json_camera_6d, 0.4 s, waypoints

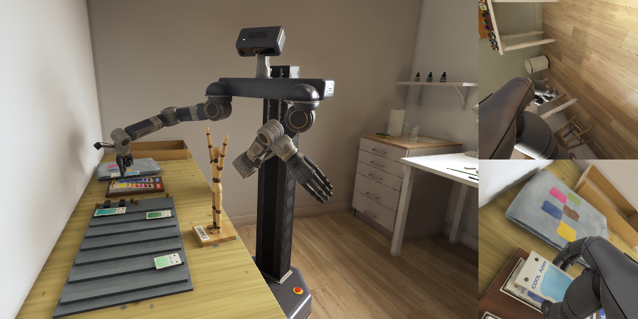R -579 68 1438, -2 95 30, -32 -29 90, 51, tips 15 14 124, 24 80 125, 7 80 125, -10 41 62, -22 40 56. L 251 94 960, 66 54 52, -21 -54 82, 96, tips 15 12 123, 21 -106 124, 4 -106 125, -13 -107 122, -28 -104 102. Base. Camera 533, 1 -96 -27
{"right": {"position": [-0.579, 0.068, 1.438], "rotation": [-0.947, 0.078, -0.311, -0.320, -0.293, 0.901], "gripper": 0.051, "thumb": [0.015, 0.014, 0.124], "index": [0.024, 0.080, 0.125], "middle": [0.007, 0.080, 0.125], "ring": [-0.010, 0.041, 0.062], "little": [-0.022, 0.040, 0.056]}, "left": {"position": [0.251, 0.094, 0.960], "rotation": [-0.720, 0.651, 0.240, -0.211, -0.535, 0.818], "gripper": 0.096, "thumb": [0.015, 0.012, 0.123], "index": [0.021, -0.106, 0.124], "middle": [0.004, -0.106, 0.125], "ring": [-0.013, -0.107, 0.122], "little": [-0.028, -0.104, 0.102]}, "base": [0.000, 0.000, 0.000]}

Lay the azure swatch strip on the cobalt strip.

{"right": {"position": [-0.580, 0.073, 1.439], "rotation": [-0.947, 0.078, -0.313, -0.321, -0.294, 0.900], "gripper": 0.037, "thumb": [0.015, 0.018, 0.124], "index": [0.024, 0.078, 0.125], "middle": [0.007, 0.078, 0.124], "ring": [-0.010, 0.041, 0.061], "little": [-0.021, 0.039, 0.056]}, "left": {"position": [0.251, 0.093, 0.961], "rotation": [-0.720, 0.651, 0.240, -0.211, -0.535, 0.818], "gripper": 0.096, "thumb": [0.015, 0.012, 0.123], "index": [0.021, -0.106, 0.124], "middle": [0.004, -0.106, 0.125], "ring": [-0.013, -0.107, 0.122], "little": [-0.028, -0.104, 0.102]}, "base": [0.000, 0.000, 0.000]}
